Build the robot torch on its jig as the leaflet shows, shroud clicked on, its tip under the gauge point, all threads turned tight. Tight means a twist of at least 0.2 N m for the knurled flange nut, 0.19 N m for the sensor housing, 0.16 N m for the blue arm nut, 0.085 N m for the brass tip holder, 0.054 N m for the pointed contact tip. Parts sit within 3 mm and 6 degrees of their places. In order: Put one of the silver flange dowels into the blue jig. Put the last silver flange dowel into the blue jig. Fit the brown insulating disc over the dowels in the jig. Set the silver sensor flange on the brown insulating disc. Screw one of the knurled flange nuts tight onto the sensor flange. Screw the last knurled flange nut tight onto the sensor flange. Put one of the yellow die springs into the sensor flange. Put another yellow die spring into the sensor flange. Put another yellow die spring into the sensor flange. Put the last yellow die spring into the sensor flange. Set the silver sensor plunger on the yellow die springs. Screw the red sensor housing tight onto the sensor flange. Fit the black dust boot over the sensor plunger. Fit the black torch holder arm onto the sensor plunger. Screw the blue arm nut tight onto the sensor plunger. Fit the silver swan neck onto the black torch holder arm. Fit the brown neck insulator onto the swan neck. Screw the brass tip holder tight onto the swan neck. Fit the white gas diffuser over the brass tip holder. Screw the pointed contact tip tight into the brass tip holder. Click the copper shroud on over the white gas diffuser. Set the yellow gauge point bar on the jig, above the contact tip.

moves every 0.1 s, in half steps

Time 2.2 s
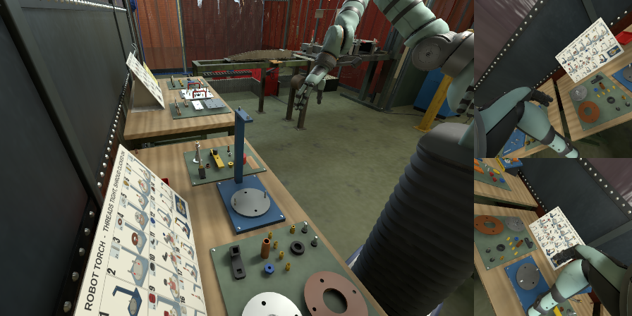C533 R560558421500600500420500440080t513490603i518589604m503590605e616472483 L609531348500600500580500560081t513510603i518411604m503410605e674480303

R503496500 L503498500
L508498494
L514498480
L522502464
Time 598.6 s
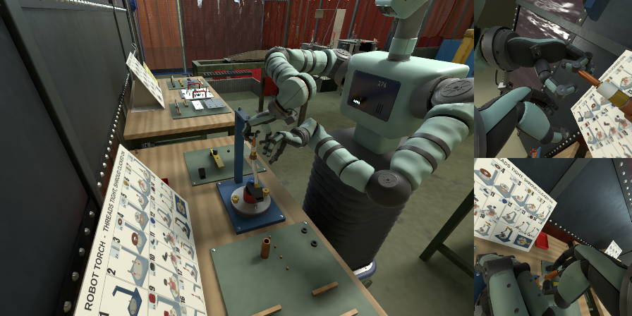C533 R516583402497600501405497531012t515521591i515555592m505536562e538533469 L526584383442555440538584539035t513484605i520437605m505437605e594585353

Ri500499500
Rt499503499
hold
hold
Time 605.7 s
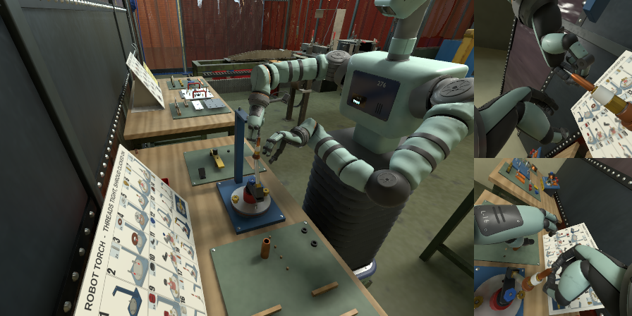C533 R516584403498600501454500411000t515533589i517542589m505536557e532551497 L526584384442555440538584539035t513484605i520437605m505437605e594585353

R504498498497608500500t500505498i500496498
R504496498497608500500t501506498i500495498m500500498
R504496498499606502500m500501498
R504496498500586503500
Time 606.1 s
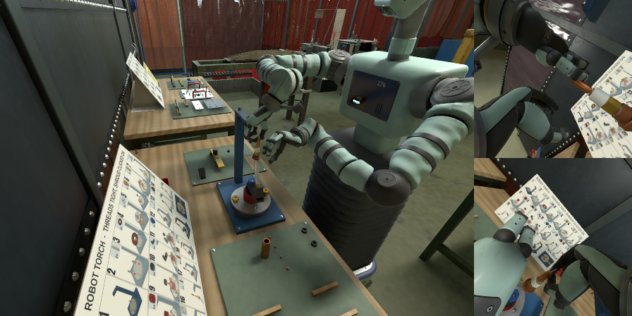C533 R516583403499600500404499471000t514534589i516542590m505537554e532542487 L526584384442555440538584539035t513484605i520437605m505437605e594585353

R504496498502544504500t502506497i501494497
Rm500501499
Rt502507497
R502496501500500500500t502504499i500497499m500501498
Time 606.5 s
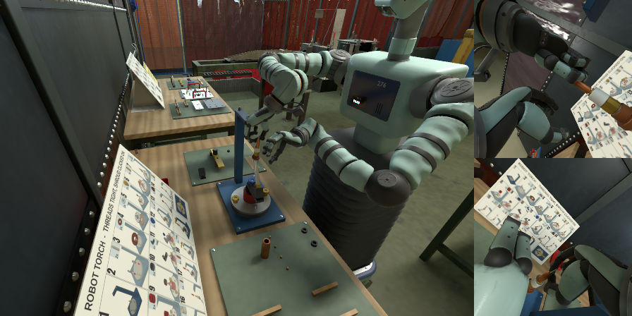C533 R516583403498600500402498482000t514534589i518541590m505538553e533539482 L526584384442555440538584539035t513484605i520437605m505437605e594585353

Rt501501500i499499500m501500500
Ri499500500m500499502
R504498498m500499504
Ri500499499
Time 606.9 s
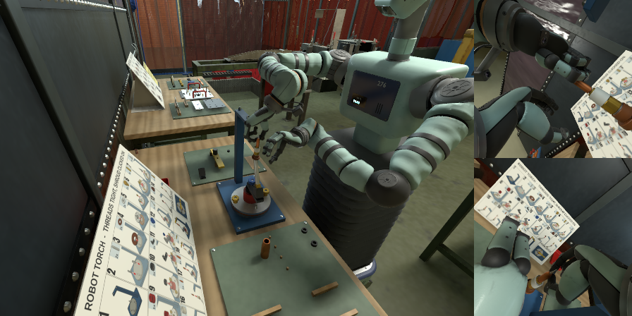C533 R516583403498600500402498482000t513534590i517543591m505537555e533539482 L526584384442555440538584539035t513484605i520437605m505437605e594585353

Rm500500503
Rt501499500i500500499
Rt501495501i500506501m500500504
Rt501491501i499511501m500500505
Rt501491501i498511501m500500505
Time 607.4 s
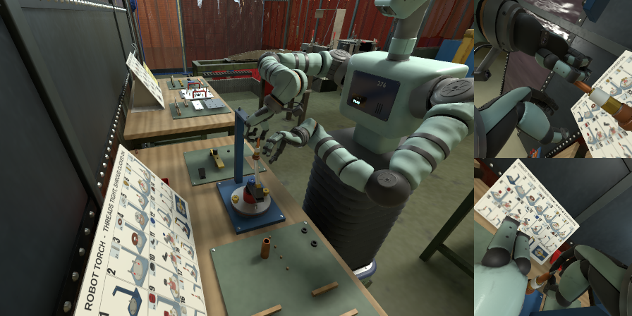C533 R516583403498600500402498482000t513531590i517548592m505537559e533539482 L526584384442555440538584539035t513484605i520437605m505437605e594585353

Rt501491501
Rt502493501
hold
Rt503496501
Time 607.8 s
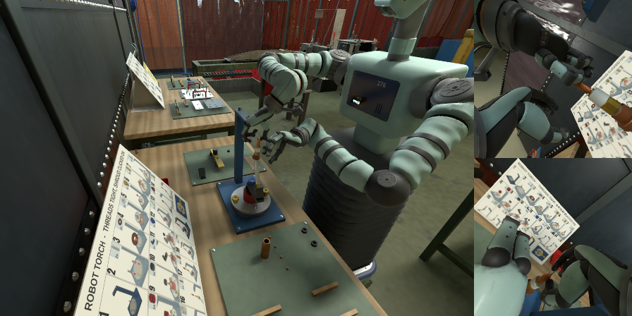C533 R516583403498600500402498482010t513524590i515555592m505537562e533539482 L526584384442555440538584539035t513484605i520437605m505437605e594585353

hold
Rt503498501
Rt501501501i500499500
Rt499503500
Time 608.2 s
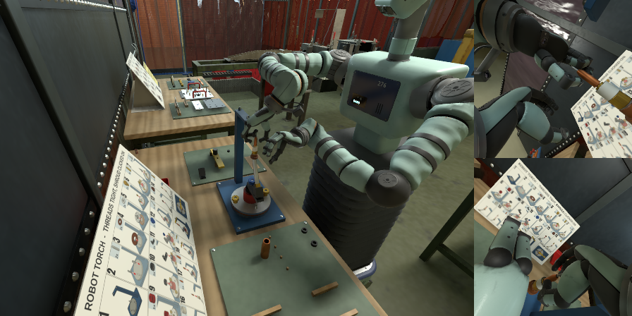C533 R516583403498600500402498482012t516521591i515555592m505537562e533539482 L526584384442555440538584539035t513484605i520437605m505437605e594585353

hold
hold
hold
R502496504
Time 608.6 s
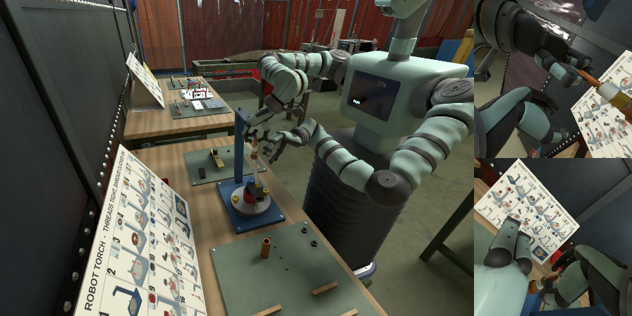C533 R516583403498600500402498482009t515524591i515554592m505537562e533539482 L526584384442555440538584539035t513484605i520437605m505437605e594585353

hold
hold
R503498500502498501500
R504498498503494500500t500500499i500498499
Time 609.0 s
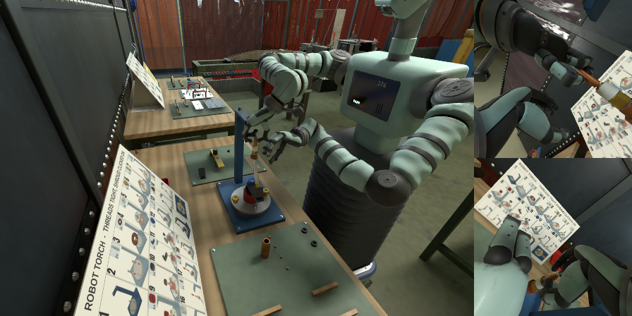C533 R516583403498600501402498481009t515524591i515554592m505537562e533539482 L526584384442555440538584539035t513484605i520437605m505437605e594585353

R506496499504490498500t500503498i501496498m500500498
R507496501507484498500t500501500i500500499m500499500
R504498501504450498500i500501501
R504498501501416496500i499502501m500500501
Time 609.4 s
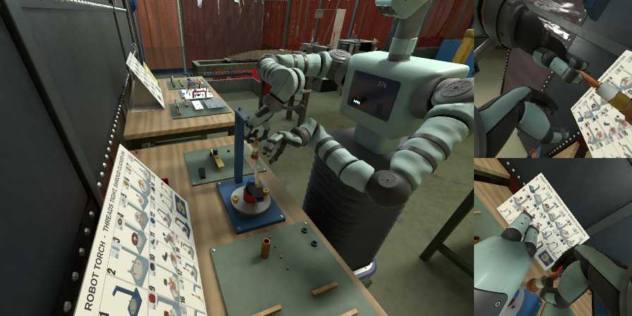C533 R517583403499600505411501454006t515526590i515553591m505536562e533541485 L526584383442555440538584539035t513484605i520437605m505437605e594585353

R502498504501400496500
R500498503501396496500
R499498502499396494500
R500496500499398494500
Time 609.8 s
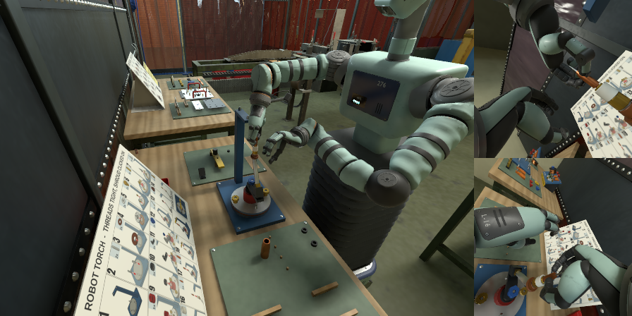C533 R517583403499600506461505408007t515525590i515554592m506537562e532550495 L526584384442555440538584539035t513484605i520437605m505437605e594585353

R503496500498398496500
R503498500499398494500
R503498500501398496500
R501498498501398496500
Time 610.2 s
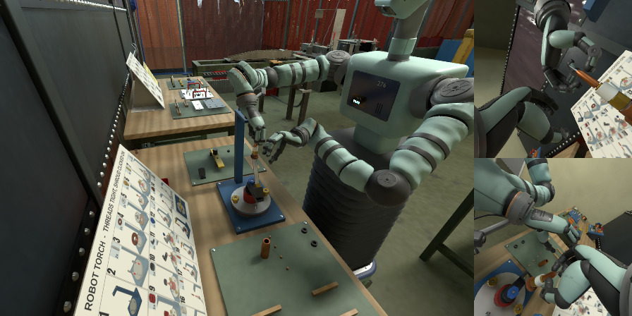C533 R517583403499600505538505408007t515525590i515554592m506537562e533554487 L526584384442555440538584539035t513484605i520437605m505437605e594585353

R503498500501396496500
R503496500500404497500
R504496501500442500500
R506496502502480501500
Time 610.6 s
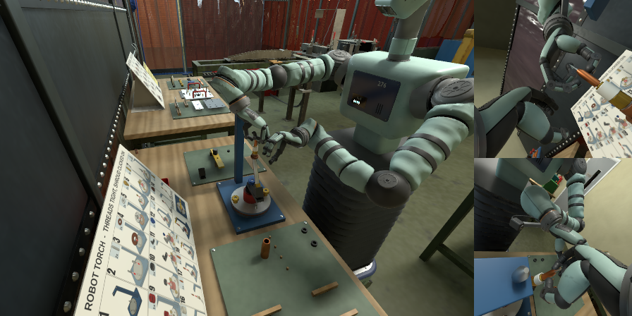C533 R517583403499600503587502450007t515525590i515554592m506537562e538548468 L526584383442555440538584539035t513484605i520437605m505437605e594585353

hold
hold
hold
hold
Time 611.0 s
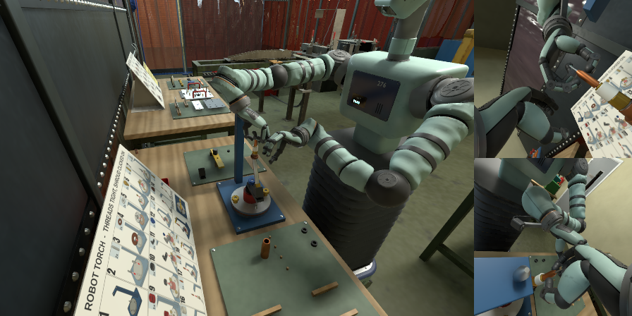C533 R517583403499600504587503451007t515525590i515554592m506537562e539548467 L526584384442555440538584539035t513484605i520437605m505437605e594585353

hold
hold
hold
hold
R507498501
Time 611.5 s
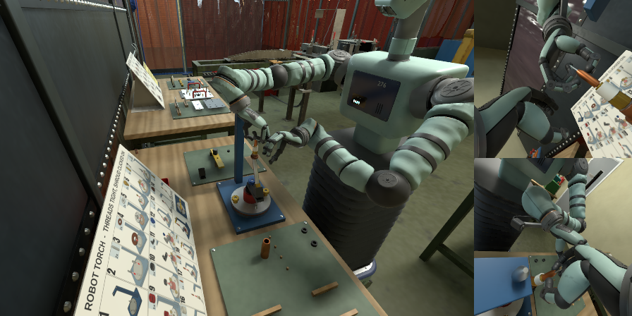C533 R517583403499600504587503451007t515525590i515554592m506537562e539547467 L526584384442555440538584539035t513484605i520437605m505437605e594585353

R511498499500500503500
hold
R504496501499500502500
R503496503
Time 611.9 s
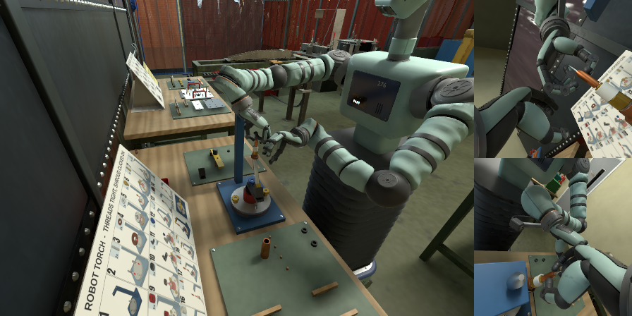C533 R518583403497600504587504451007t515525590i515554592m506537562e538548468 L526584384442555440538584539035t513484605i520437605m505437605e594585353

hold
Rt500503500i500497500
R504498501500502500500t500505500i501495500
R504498501500504500500
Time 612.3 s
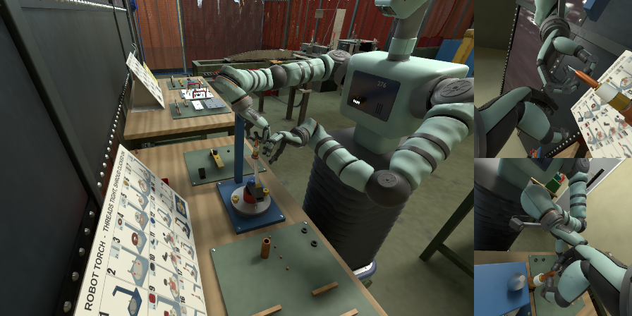C533 R518583403498600504587504450004t515527591i515551592m506537562e538548469 L526584384442555440538584539035t513484605i520437605m505437605e594585353

R503496503500504500500t500499500i501495500
R503496503500506500500i500495500
Ri500495500
R502496501499506502500i500499500
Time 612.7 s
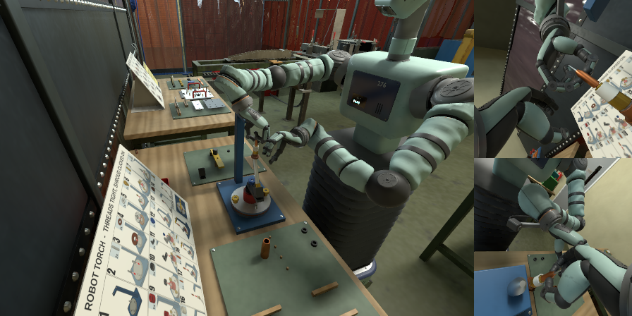C533 R518583403498600504584504447003t515526591i515546592m506537562e538549470 L526584384442555440538584539035t513484605i520437605m505437605e594585353

R502496501499520502500t500504498i500499498
R503498503499532502500t501505498i501498498m500500497
R502498504499536502500
R500496503497536500500t501504499i501497499
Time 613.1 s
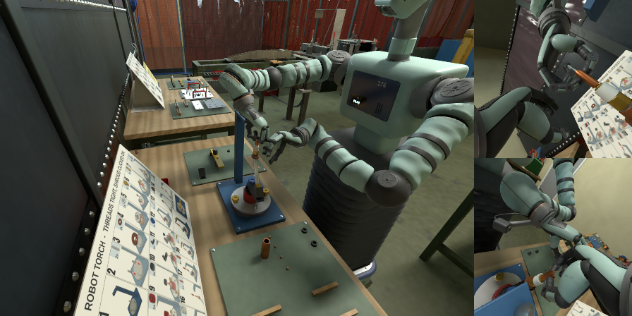C533 R517583403497600504569505428001t515528590i516546591m506537560e535552477 L526584384442555440538584539035t513484605i520437605m505437605e594585353

R502496501499536502500i500497499m500500497
R503498503499536502500
R502496501499538502500m500500497
R502496501498538499500t501505498i501496498m500500497
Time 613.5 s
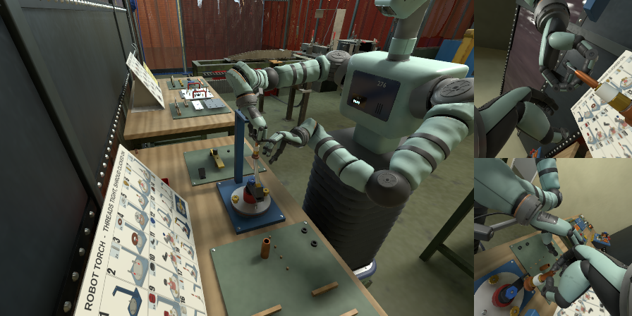C533 R517583403497600504546505411001t515528590i516545591m506537557e534554485 L526584384442555440538584539035t513484605i520437605m505437605e594585353

R502498501497536500500
R502498501499536502500t501506498i501496498m500500498
R503498503499536502500m500500498
R503496503499536502500m500501498
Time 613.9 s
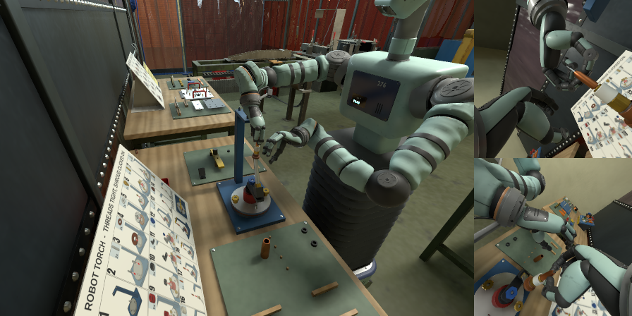C533 R517583403497600503523504403000t514528590i516545591m506537554e533554491 L526584384442555440538584539035t513484605i520437605m505437605e594585353

R502496501499536502500t501505498
R502498501499536502500t501504498i500497498
R502498501499538502500
R503498500499538502500m500500501
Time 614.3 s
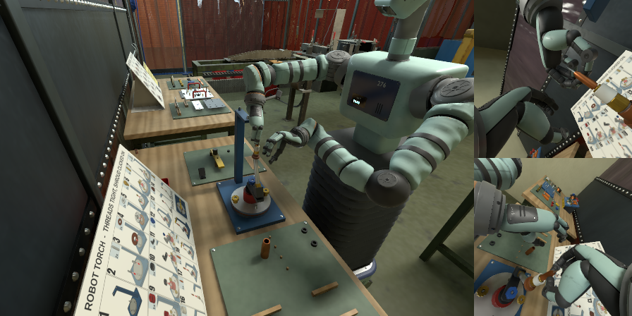C533 R517583403497600503490503401001t514528590i516545591m506538553e532553495 L526584384442555440538584539035t513484605i520437605m505437605e594585353

R502496501499536502500t502504498
R503496503499536502500
R504498501499536502500
R503498500499536502500
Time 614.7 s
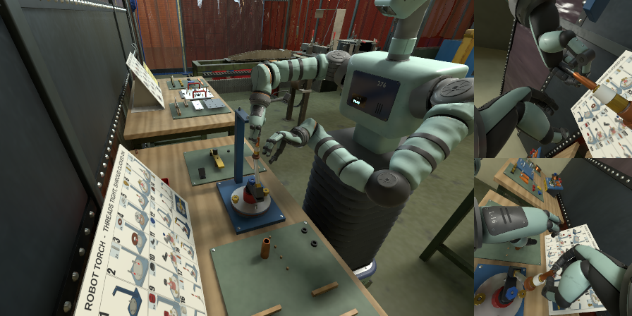C533 R517583403497600503466502406001t514528590i516545591m506538554e532550497 L526584384442555440538584539035t513484605i520437605m505437605e594585353

R502496501500538500500t502505498i501496499
R503498503500538500500t501504498i500497499m500500499
R503498500500536503500t501503499e500494487
R503498500500536503500t501504499m500499500
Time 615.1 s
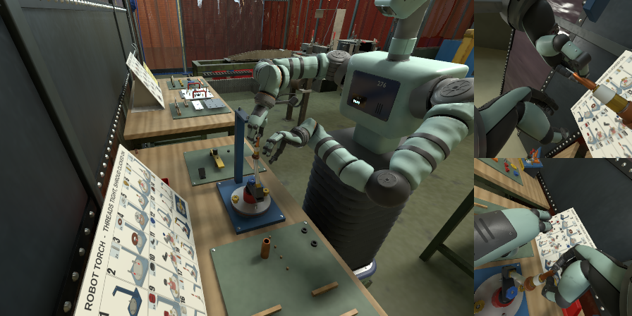C533 R517583404497600503438501422000t514528590i516545591m506538553e532547495 L526584384442555440538584539035t513484605i520437605m505437605e594585353

R503498500499538502500t502505498i501496498
R504498501499538502500
R504498501499536502500t502506497i501495497m500501499
R504498501499536502500t502507497i501494497
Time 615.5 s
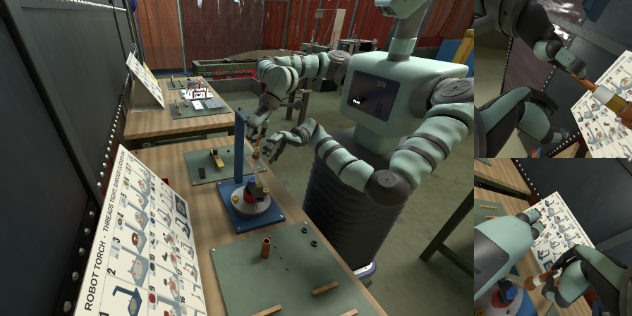C533 R517583404497600503418499442000t514529590i516545591m506538553e532544491 L526584384442555440538584539035t513484605i520437605m505437605e594585353

R503498503500538500500t502508496i501493496
R502498501502538501500
R503498500500536503500
R504498501499536502500
